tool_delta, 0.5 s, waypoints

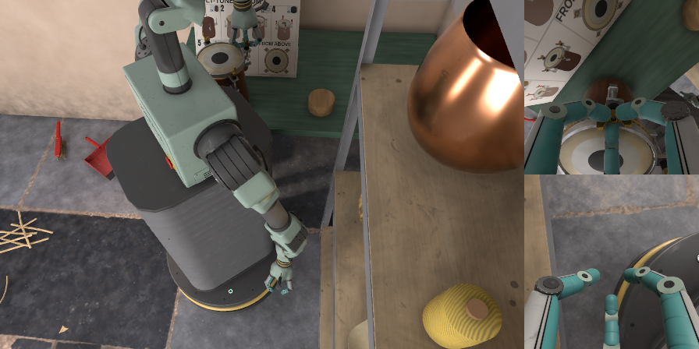R -1 1506 393, -15 91 -39, -74 15 65, 36, tips 0 -26 146, 22 13 147, -22 13 147. L -94 849 1076, 0 100 0, 92 0 -40, 10, tips 0 14 131, 9 -4 131, -13 -7 132. Base. Camera 1839, -4 85 53, 100 4 0

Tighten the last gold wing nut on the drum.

R500500500500500500499t500500501i501500500m500500500 L498502499500500648490t500495496i493503495m510505493 B500500500
